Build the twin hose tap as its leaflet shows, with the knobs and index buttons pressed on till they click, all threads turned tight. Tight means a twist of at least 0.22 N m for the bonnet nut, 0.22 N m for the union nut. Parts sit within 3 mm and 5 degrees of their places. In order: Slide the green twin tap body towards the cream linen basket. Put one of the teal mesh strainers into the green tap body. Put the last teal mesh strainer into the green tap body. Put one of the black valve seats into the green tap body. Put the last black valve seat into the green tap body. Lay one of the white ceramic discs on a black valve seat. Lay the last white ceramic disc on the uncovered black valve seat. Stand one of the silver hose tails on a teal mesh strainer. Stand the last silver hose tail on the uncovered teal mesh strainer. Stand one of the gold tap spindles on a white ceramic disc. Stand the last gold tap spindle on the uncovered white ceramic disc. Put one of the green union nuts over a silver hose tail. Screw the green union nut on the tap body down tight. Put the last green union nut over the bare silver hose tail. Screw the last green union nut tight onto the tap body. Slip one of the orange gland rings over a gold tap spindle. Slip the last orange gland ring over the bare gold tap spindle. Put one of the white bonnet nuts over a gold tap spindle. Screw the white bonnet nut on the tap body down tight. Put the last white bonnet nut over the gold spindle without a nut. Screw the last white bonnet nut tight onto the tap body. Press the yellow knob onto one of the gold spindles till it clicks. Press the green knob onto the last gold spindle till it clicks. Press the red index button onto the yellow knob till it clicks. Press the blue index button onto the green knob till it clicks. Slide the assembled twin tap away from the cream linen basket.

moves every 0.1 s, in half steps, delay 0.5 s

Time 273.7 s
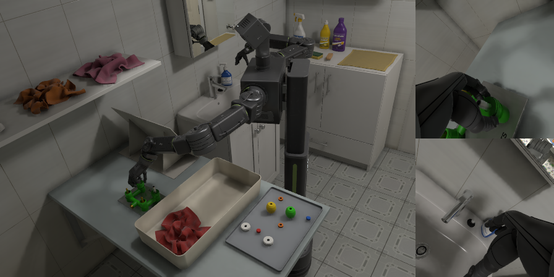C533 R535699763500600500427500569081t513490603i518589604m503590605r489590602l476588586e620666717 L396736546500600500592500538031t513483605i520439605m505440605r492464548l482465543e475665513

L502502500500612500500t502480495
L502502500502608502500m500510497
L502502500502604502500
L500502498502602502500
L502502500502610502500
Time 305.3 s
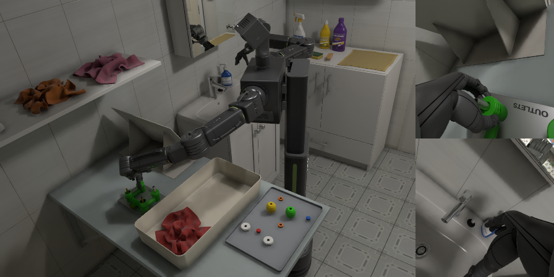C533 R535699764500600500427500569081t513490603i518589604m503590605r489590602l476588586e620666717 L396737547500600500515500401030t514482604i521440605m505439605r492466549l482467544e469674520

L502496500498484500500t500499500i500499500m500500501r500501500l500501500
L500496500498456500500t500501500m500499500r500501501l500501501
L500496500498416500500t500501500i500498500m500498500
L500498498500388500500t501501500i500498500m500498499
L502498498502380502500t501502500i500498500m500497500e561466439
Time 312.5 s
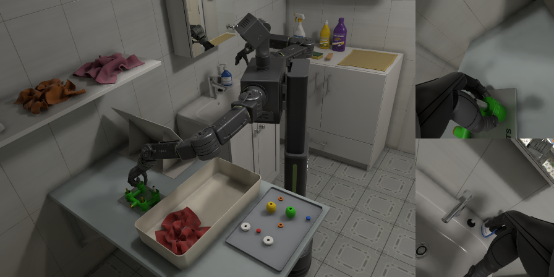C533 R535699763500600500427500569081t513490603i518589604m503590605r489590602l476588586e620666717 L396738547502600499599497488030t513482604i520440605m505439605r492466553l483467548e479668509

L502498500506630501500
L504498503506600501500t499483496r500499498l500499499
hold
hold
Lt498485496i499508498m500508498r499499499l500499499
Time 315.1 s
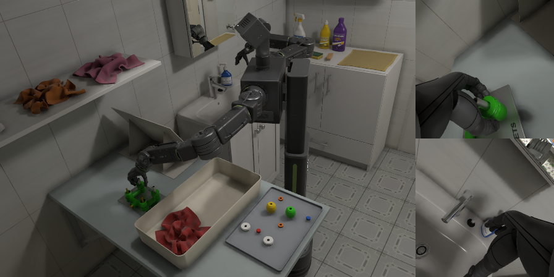C533 R535699763500600500427500569081t513490603i518589604m503590605r489590602l476588586e620665717 L397738547502600499596497472040t512488604i521435604m506434606r492464547l482465543e480667509

L502498498r500500502l501501503
Lt500499500i500501500m500502500r500500503l501500502
L500498500500502500500t500495500i500505500m500506500r500500503
L500500500500506500500l500500501
L502502500500508500500t500495500i500505500m500506500
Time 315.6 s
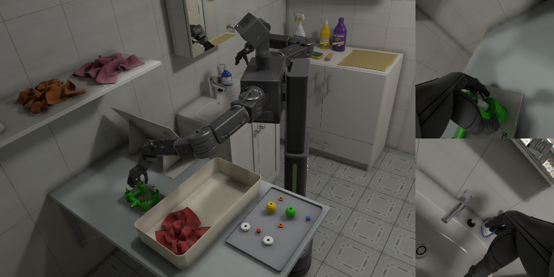C533 R535699764500600500427500569081t513490603i518589604m503590605r489590602l476588586e620665717 L396737547500600500597500525041t512488604i520434605m506434606r492466552l482467546e477667511

L502500498500510500500t500501500i500506500m500501500
L502500498500512500500i500506500
L502500498500516500500t500495499i500502499m500504498
L502500500500542500500t501486498i499505499m500507498r500500498l500500498
L504500501500576498500t501481496i499507498m500509497
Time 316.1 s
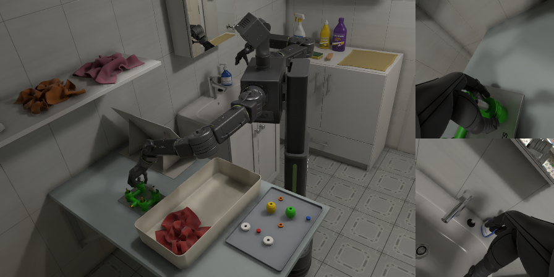C533 R535699763500600500427500569081t513490603i518589604m503590605r489590602l476588586e620665717 L396737547500600500597500524034t512485605i520438606m506439606r492466555l482467550e477667511

L504500501500602498500i499508498r500500497l501500498
L502500498502610500500t501482496i499510498m499511497l501499498
L503500496502610502500i499511497r500500498
L502498498502612502500r500500498l500500498
L502498498502618500500t500482495r500500498l500500498
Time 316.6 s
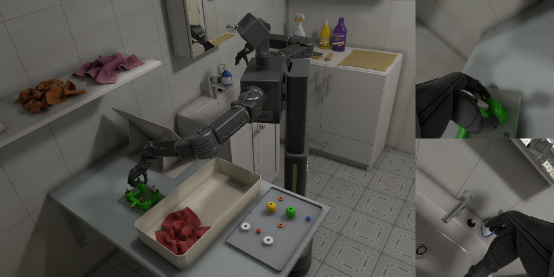C533 R535699763500600500427500569081t513490603i518589604m503590605r489590602l476588586e620665717 L396737547500600500599500512032t513485604i520440605m505440605r492466555l482467550e478667510

L502498500504626501500
L502498500506628501500r500500498l500500498
L504498501506600501500
hold
L504498501t498482496r500499498l500499499
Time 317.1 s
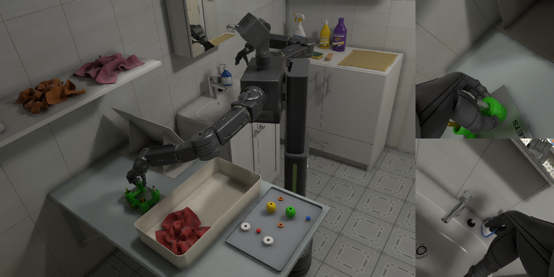C533 R535699764500600500427500569081t513490603i518589604m503590605r489590602l476588586e620665717 L396738547501600498580498440030t514483604i520440605m505440605r492466552l482466547e479668510

Lt497486497i499509498m501508497
Lt498486497i499508498
Lt499484496i499509498r499499499l500499499
L502498500500498500500t500490498i500505499m500505498r500499500
L502498498500488500500t500498500i500501500m499501500r500500501l500500501e508490489
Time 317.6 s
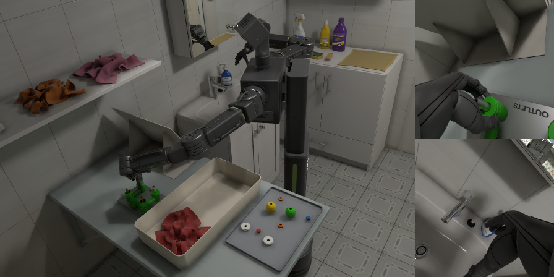C533 R535699763500600500427500569081t513490603i518589604m503590605r489590602l476588586e620665717 L396737547500600500516500401030t514483604i520440605m505441605r492467549l482467544e468674521

L502498498500466500500t500501500i500499500m499499500r500501501l500501501
L502498498500434500500t500501500i500498500m500499500r500501500
L502500498498406500500t500502500i500498500m500498500
L502498498500390500500t500502500i500497500m500498500
L502498498500386502500t500503500i500496500m500496500
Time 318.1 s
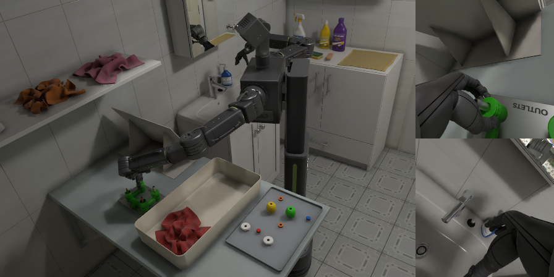C533 R535699763500600500427500569081t513490603i518589604m503590605r489590602l476588586e620665717 L396738547500600500514500401031t512484604i520440605m506440605r492465547l482465543e468675522

L502496502501388504500e533470468
L501496504503398505500
L501494506503430505500m500499500r500500501l501500501
L500496502503464505500l500500501
Lr500500504l501501504
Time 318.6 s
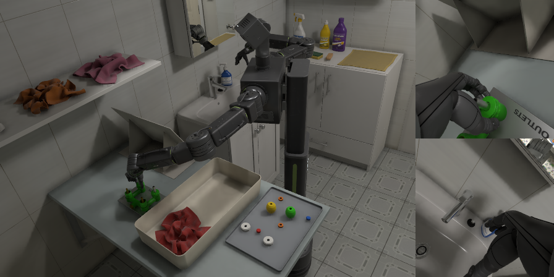C533 R535699763500600500427500569081t513490603i518589604m503590605r489590602l476588586e620666717 L396738546502600498558497419037t512486604i520437605m505437606r492466548l481466544e476671513

Lt500499500l500501504
Ll500501502
L502498500i500501500m500501500r500500504l500500503
L502498500500502500500t500495500i500505500m500506500
L502498500500506500500
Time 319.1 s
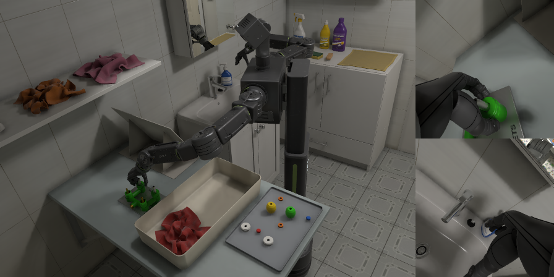C533 R535699763500600500427500569081t513490603i518589604m503590605r489590602l476588586e620666717 L396737547501600499595499469042t512488604i520434605m505434606r492466549l482466544e481667509

L502498500500508500500t500495500i500505500m500506500
L502498500502510500500t500501500i500505500
L502498500500512500500i500505500m500501499
L502500498500516500500t500494499i500502499m500504498
L504500499500534500500t501485497i499506498m500508497r500500498l500500498
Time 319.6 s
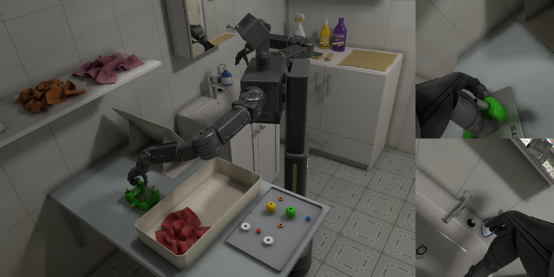C533 R535699763500600500427500569081t513490603i518589604m503590605r489590602l476588586e620666717 L396737547500600500595500470039t512487604i520435605m505436606r492466554l482467549e481667508

L504500499500560500500t501482496i499508498m500509497l501500498
L502498498500574500500r500500497
L502498500502574500500t500482496i499510498m500511497l501500498
L502498500502570500500t500480495i499512497m500512496r500500498
L502498500502566500500t499478494i498513497m500512496r500500498l500500498
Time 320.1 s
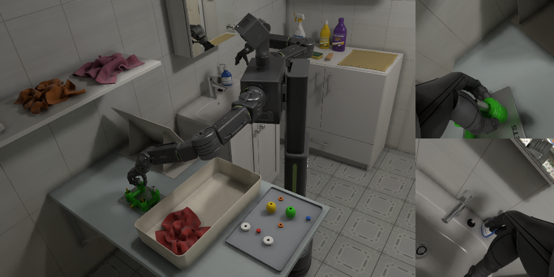C533 R535699763500600500427500569081t513490603i518589604m503590605r489590602l476588586e620666717 L396737547500600500593500462032t513485604i520441606m505440605r492466555l482467550e481667509

L504498501502564502500t498481495i499511497m500510497r500500498l500500498
L504498501502564502500t497479494i499512497m500511496r500500498e460510537
L504498501500564502500t496478494r500500498l500500498
L504498501500564500500
L502498500500556500500t495478494r499499498l500499499
